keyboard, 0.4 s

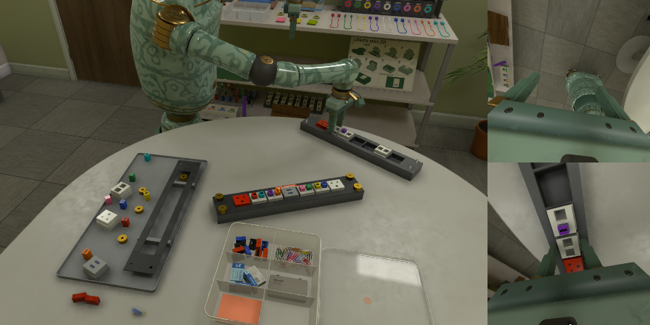R 337 712 1157, 0 100 0, -69 0 -72, 44. L 217 530 1632, 0 100 0, -19 0 -98, 110. Base. Camera 763, 1 61 80, 100 -1 0

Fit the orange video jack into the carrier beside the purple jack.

R> r34 s1
